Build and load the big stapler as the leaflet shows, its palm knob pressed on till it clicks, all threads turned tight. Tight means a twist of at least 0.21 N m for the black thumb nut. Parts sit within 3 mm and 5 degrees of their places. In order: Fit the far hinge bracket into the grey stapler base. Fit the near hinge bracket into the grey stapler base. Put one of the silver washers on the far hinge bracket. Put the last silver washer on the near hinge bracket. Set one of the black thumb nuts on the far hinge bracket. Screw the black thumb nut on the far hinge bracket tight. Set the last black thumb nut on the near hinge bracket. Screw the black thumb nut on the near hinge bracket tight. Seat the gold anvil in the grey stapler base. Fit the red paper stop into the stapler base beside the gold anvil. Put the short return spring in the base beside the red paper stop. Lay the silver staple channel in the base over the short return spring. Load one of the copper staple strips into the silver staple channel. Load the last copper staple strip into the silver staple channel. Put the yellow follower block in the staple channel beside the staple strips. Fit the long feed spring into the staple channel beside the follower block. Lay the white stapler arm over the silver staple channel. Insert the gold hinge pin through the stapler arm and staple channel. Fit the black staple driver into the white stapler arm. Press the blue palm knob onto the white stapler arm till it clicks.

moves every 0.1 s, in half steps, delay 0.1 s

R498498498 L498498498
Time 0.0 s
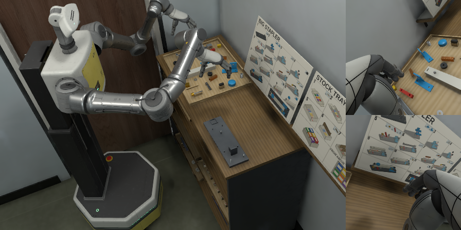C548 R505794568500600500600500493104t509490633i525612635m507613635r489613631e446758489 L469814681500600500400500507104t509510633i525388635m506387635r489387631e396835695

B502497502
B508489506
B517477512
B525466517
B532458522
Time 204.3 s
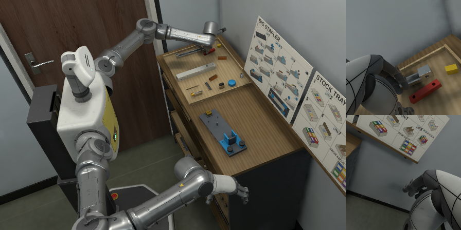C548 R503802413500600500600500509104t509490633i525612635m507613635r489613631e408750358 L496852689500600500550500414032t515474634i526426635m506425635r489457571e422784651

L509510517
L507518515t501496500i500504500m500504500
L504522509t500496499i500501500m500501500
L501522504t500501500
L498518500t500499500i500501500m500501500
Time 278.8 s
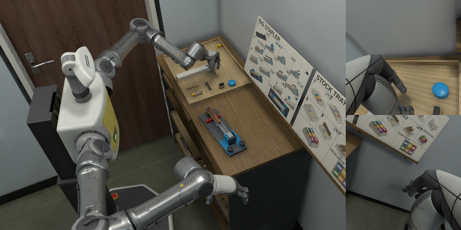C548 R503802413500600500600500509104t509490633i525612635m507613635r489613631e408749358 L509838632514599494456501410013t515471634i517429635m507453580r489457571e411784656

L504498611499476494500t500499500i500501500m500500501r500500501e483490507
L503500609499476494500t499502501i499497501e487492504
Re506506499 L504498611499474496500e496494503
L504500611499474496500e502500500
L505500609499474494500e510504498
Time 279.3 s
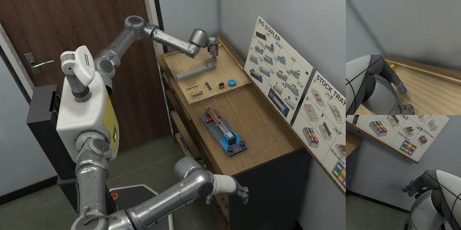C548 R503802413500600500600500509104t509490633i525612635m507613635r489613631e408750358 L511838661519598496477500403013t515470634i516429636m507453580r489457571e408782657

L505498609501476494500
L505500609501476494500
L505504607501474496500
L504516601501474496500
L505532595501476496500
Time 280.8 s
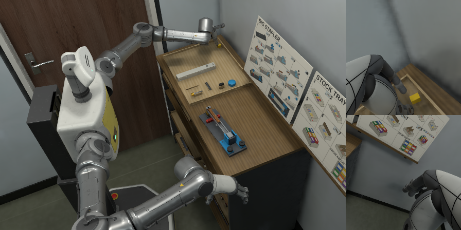C548 R503802413500600500600500509104t509490633i525612635m507613635r489613631e408750358 L514849703526597503511500401013t515470635i516429636m507453580r489457571e417790653

L499498494
hold
hold
L505504507
L511514516
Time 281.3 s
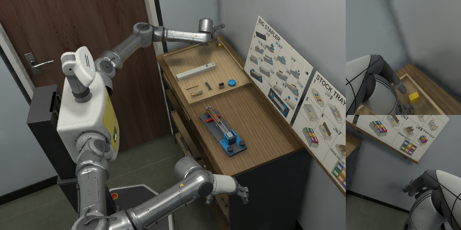C548 R503802413500600500600500509104t509490633i525612635m507613635r489613631e408750358 L515850703526597503511500401013t515470635i516429636m507453580r489457571e417790652

L513524518
L513530514
L506528509
L500522502
L496512501
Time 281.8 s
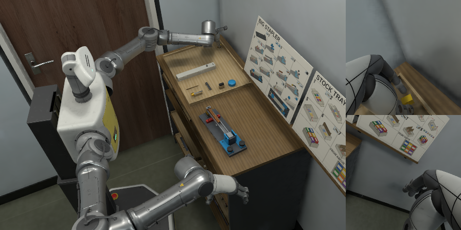C548 R503802413500600500600500509104t509490633i525612635m507613635r489613631e408750358 L517857706526597503511500401013t515470635i516429636m507453580r489457571e423795649

L498504498500498500500
hold
hold
hold
hold
L496496501
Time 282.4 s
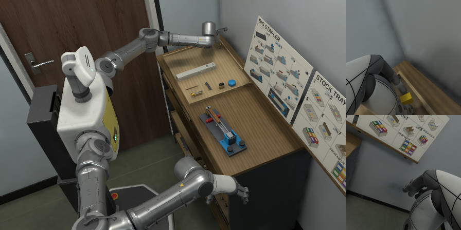C548 R503802413500600500600500509104t509490633i525612635m507613635r489613631e408750358 L517857706525597503512500401013t515470635i516429636m507453580r489457571e423796648

L496494501
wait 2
L498498498
hold
Lt501495500i501504500
Lt501494500i501506500
Lt501494500
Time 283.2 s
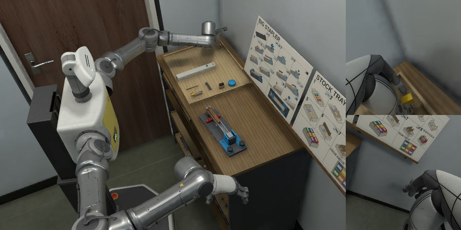C548 R503802413500600500600500509104t509490633i525612635m507613635r489613631e408750358 L517857706525597503512500401009t516468635i517431636m507453580r489457571e423796648

Lt501495500i500506500
Lt501495500i500505500
Lt501495500i501506500
Lt500495498i501505498m500500499r500500499
Lt501490496i502510496m500500497r500500497
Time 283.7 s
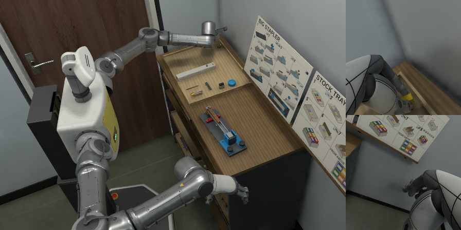C548 R503802413500600500600500509104t509490633i525612635m507613635r489613631e408750358 L517857706525597503512500401001t516462635i517437636m507453580r489457571e423795648

Lt501485494i502515494m500500496
Lt501486495i502514495r500500497
Lt501486496i502514495m500500497r500500497
Lt501486496m500500497r500500497
Lt501486496m500500497r500500497
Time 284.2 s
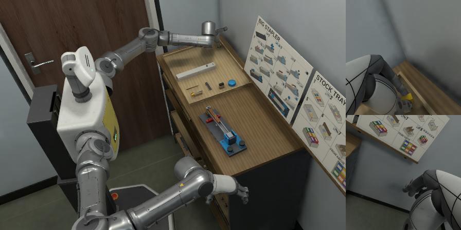C548 R503802413500600500600500509104t509490633i525612635m507613635r489613631e408750358 L517857706525597503512500401000t517461634i517438635m507453575r489457567e423796648

Lt501486495m500500497r500499497
Lt501486495m500500497r500499497
L498486498t501486495m500500497r500499497
L498462498t501486496m500500497r500499498
L496434491500506498500t501486496m500500497r500499498
